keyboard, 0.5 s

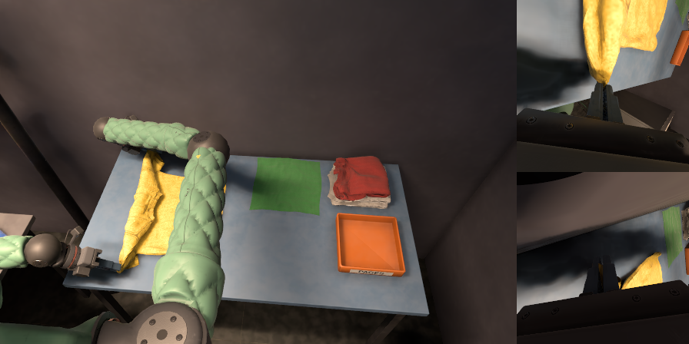R -402 1046 960, 70 71 12, 72 -68 -14, 4. L -445 1038 478, 70 71 9, 72 -69 -12, 3. Base. Camera 1097, -1 77 63, 100 1 0

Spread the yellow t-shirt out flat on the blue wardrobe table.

R> a10 f9 w1 l1 z2 L> a10 f8 w1 l1 z3
